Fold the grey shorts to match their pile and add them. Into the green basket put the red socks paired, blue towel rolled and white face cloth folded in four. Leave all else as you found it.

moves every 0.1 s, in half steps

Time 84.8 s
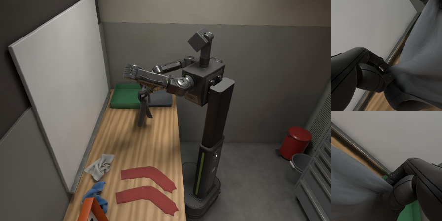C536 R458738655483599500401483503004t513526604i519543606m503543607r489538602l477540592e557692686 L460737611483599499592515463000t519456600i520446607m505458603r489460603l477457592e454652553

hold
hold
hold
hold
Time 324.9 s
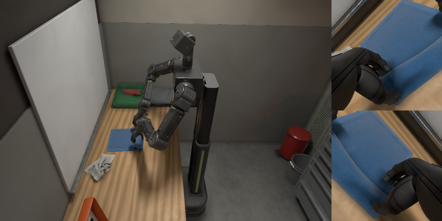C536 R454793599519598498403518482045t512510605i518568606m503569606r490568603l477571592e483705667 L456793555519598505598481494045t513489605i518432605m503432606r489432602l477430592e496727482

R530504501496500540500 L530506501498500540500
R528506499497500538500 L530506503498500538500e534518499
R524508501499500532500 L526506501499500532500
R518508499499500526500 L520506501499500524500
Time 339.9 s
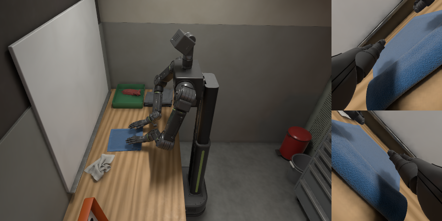C536 R452806598468595493407468482025t547587563i523620581m503629586r485622582l467603572e495722661 L452806557467594502594533493025t547413562i523379581m504371585r485378582l467397572e506735490

R514440505503500472500 L518440495501498472500e482476459
R516448507503500474500 L522448495499500474500
R516456507503500476500e481462525 L524456493499500476500
R514468507503500482500e483470517 L522468495499500480500
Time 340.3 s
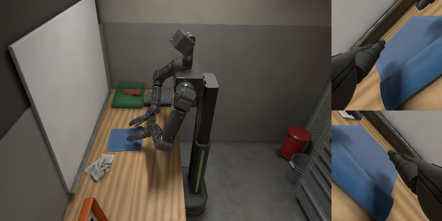C536 R455797599483598495403483481025t547587563i523620581m503629586r485622582l467603572e493715667 L456798556482598502598518494025t547413562i523379581m504371585r485378582l467397572e504732484

R512478504503500486500 L516476495501500484500
R508488500 L510486496
R506492500500500496500
hold
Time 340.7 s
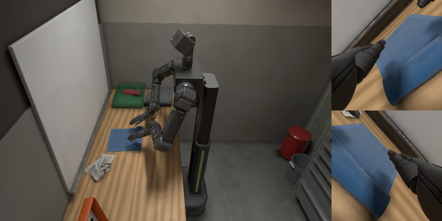C536 R456795599490599496402489481025t547587563i523620581m503629586r485622582l467603572e491712669 L458795555489599503599511494025t547413562i523379581m504371585r485378582l467397572e503730482

R502498500 L502500500
hold
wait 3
Lt509506503i499504504m500502502
Lt519527517i497513512m500511509r501505505l500501501
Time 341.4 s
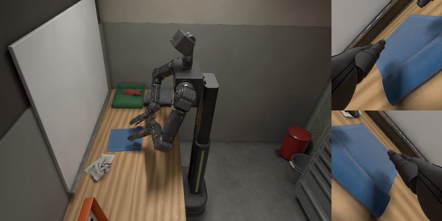C536 R456794599490599496402489481025t547587563i523620581m503629586r485622582l467603572e491712669 L458795555489599503599511494026t548414563i523380582m504372586r485378582l467397572e503730482

Lt512553532i496520517m500523516r503513512l503505506
Lt483572538i496525517m500526515r503520514l506510511
Lt451573525m500525510r503523514l508511511
Li499512506m500518505r502518508
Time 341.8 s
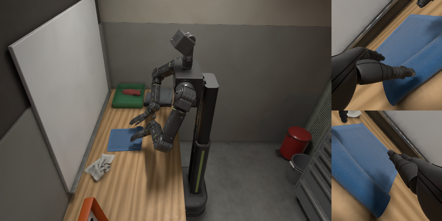C536 R456794599490599496402489481025t547587563i523620581m503629586r485622582l467603572e491712669 L458795555489599503599511494070t543485604i518406602m504400603r488399598l473406581e503730482

Lt472525499r501511505
Ll502503502
Rl500501498 Lt495503499
Rt509494503i499496505m500498502r500500501
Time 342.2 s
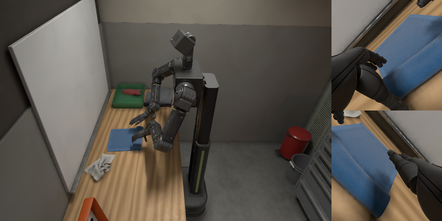C536 R456794599490599496402489481025t547587563i523620581m503629586r485622582l467603572e491712669 L458795555489599503599511494081t514510604i518411604m504410606r489410602l476413586e503730482

Rt519473517i497487513m500490509r501495505l500500499
Rt511448532i496479518m500476516r502487511l502497504
Rt483428538i496474518m500471516r503480515l506492508
Rt451427525m500473510r503477514l507491509
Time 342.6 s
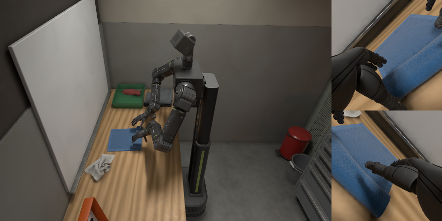C536 R456794599490599496402489481051t560539594i519600599m503606601r487609593l469599577e491712669 L458795555489599503599511494081t513510603i518411604m504411606r489410603l477414587e503730482

Rt454452510m500483504l507490509
Rt472475499m500492501r502488505l504493505
Rt489491497l502495503
hold
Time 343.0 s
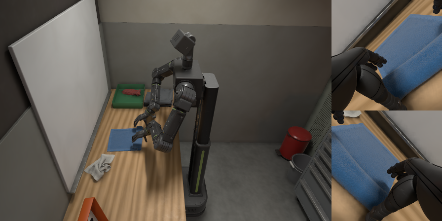C536 R456794599490599496402489481081t515491604i518590604m503590605r490591602l476588585e491712669 L458795555489599503599511494081t513510603i518411604m504411606r489410603l477414587e503730482

hold
Rt499499500
hold
hold
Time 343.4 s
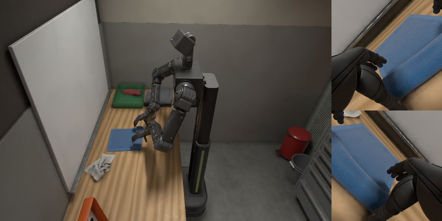C536 R456794599490599496402489481081t513489603i518590604m503590605r490590602l476588585e491712669 L458795555489599503599511494081t513510603i518411604m504411606r489410603l477414587e503730482

hold
R502504500t500504501i500491501m500495500r500496500l500497502 L496500498500498498500
R502508500t500510501i500486501m500490500r500490500l500493504 L488504494500496498500
R504514500t500511501i500485501m500488500r500489500l501492504 L480508491500492494500
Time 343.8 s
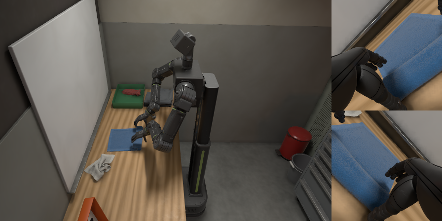C536 R456795599490599496402489481071t513496605i518578605m503582605r490583603l476583588e491713669 L457795555490599503599510495081t513510603i518411604m504411606r489410603l477414587e503730482

R504518500t500513500i500487500m500488500r500489500 L474514489502490494500
R504520500t500512500i500493500m500488500r500489500l500494503 L474516489502490492500
R504522500t500511500i500495500m500489500r500489500l500490502 L478518489502490492500
R504522498t500505500i500496500m500495500r500496500 L484520493500492492500
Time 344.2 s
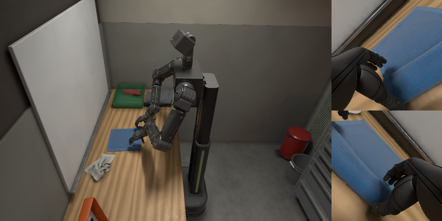C536 R457799600490599496402489481045t513510605i518568605m503568605r490569603l477572592e492714667 L452798553495600503600505501081t513510603i518411604m504411606r489410603l477414587e501730483

R504522500t500504500i500497500m500496500r500496500l500494500 L490524496500494494500
R502522500t500509499i500495499m500498499l500497500 L494526498500496494500
R502524500t500501500i500499500m500498500 L496526498
R502524500t500506500i500496500m500497500 L498528498500500496500
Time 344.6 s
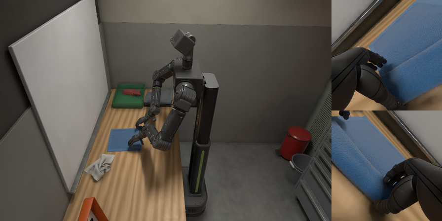C536 R457803600490599496402489481037t513515604i518564605m503565605r490567603l477568592e493716666 L451803553498600503600502503081t513510603i518411604m504411606r489410603l477414587e501731486

R502522498t500497500i500502500m500500501 L500526498
R502516500i500502500m500501500 L500522500500500498500e494500512
R502512500 L500518500500500498500
hold
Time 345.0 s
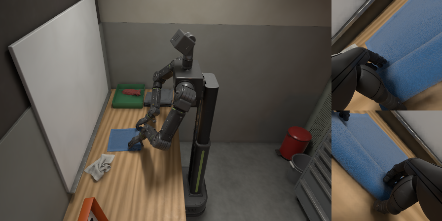C536 R457806600490599496402489481039t513513604i518565605m503565605r490567603l477568592e493718664 L451807553499600503600500503081t513510603i518411604m504411606r489410603l477414587e501732487

hold
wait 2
L506500498
L512500500
L518500501
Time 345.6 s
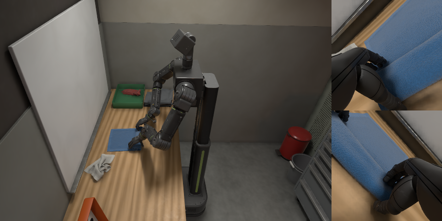C536 R457806600490599496402489481040t513513604i518565605m503565605r490567603l477568592e493718664 L451807553500600503600500503081t513510603i518411604m504411606r489410603l477414587e501732488

L522498501
Ri500501501 L524498501
L524498501
L524500501
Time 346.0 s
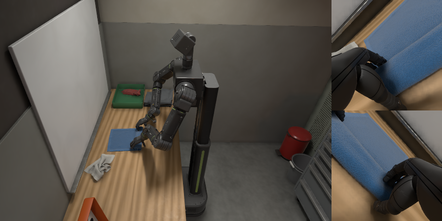C536 R457806600490599496402489481040t513513604i518566606m503566605r490567603l477568592e493718664 L455807553500600503600500503081t513510603i518411604m504411606r489410603l477414587e503732487

L524500501
L524500501
L522498501
L518498501
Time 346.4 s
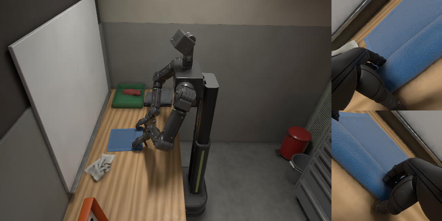C536 R457806600490599496402489481040t513513604i518565606m503566605r490567603l477568592e493718664 L459807553500600503600500503081t513510603i518411604m504411606r489410603l477414587e505733486

Ri500501499 L514500501
L508500500
hold
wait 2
L498494500
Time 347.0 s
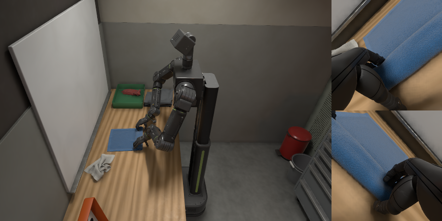C536 R457806600490599496402489481040t513513604i518566605m503566605r490567603l477568592e493718664 L460807554500600503600500503081t513510603i518411604m504411606r489410603l477414587e505733486

L492488500
L490480500502500502500
L490476498500500504500
Ri500500501m499501501 L494472498500500506500
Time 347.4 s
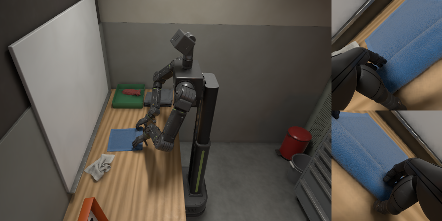C536 R457806600490599496402489481040t513513604i518566605m503566605r490567603l477568592e493718664 L459804554499600504600501503081t513510603i518411604m504411606r489410603l477414587e505733485

L498472500500500506500e492494492
L500476500500500506500
L502480500500500506500
hold
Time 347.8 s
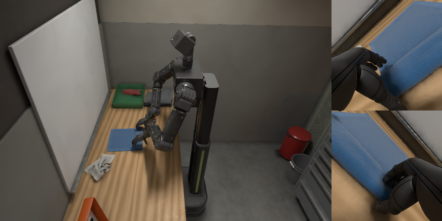C536 R457806600490599496402489481040t513513604i518566606m503566606r490567603l477568592e493718664 L458800553496600503600504503081t513510603i518411604m504411606r489410603l477414587e504732484

hold
Rm500500499
hold
Ri500501499
Rm501500500
Lt500495501i500505501m499505499r500506500l500505503
L504498502500502502500t500489501i500511501m499511499r500511500l500510505
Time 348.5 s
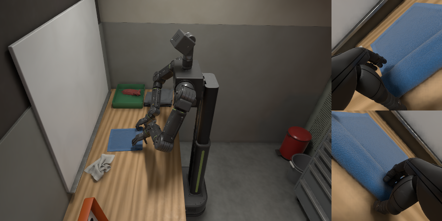C536 R457806600490599496402489481040t513513604i518566605m503566605r490567603l477568592e493718664 L458800553495600503600505503081t513509604i518412605m504412605r489411603l477415587e504732484

L506498506500506502500t500489501i500513501m500512500r500511499l500510504
L508500508500508504500t500488500i500511500m500513500r500510499l500511502
L510500508500508506500t500489500i500511500m500512500r500511500
Ri500500501m500500501 L510500508498508506500t500489500i500509500m500510500r500511500l500505500
